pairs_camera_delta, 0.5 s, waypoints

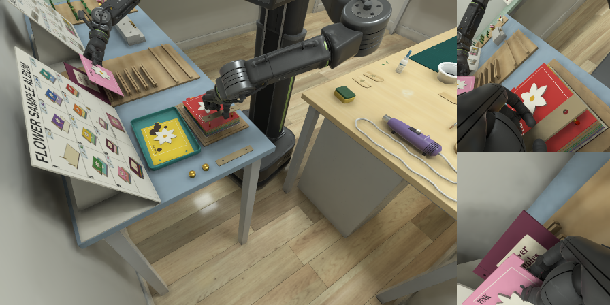R -472 -306 867, 44 72 -53, -67 66 34, 0, tips 11 34 104, 20 42 105, 3 43 104, -9 35 48, -18 35 43. L -26 -116 747, -1 64 77, 55 64 -53, 10, tips 15 -23 91, 15 -53 92, 6 -38 54, -8 -36 48, -18 -34 44. Base. Camera 1368, 1 -64 -77

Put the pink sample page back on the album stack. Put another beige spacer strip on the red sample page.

R: position x=+0 y=-1 z=+1 thumb thumb_x=+3 thumb_y=+24 thumb_z=-12 index index_x=-4 index_y=-12 index_z=-6 middle middle_x=+1 middle_y=-10 middle_z=-6 ring ring_x=+0 ring_y=+1 ring_z=-1 little little_x=+0 little_y=+1 little_z=-1 | L: position x=+0 y=+0 z=+0 rotation rx=+0.1 ry=-0.1 rz=+0.1 grip=-10 thumb thumb_x=+0 thumb_y=-4 thumb_z=-2 index index_x=+1 index_y=+5 index_z=-2 middle middle_x=+0 middle_y=+0 middle_z=+0 ring ring_x=+0 ring_y=+1 ring_z=+1 little little_x=+0 little_y=+0 little_z=+0 | base forward=+0 left=+0 turn_left=+0.0
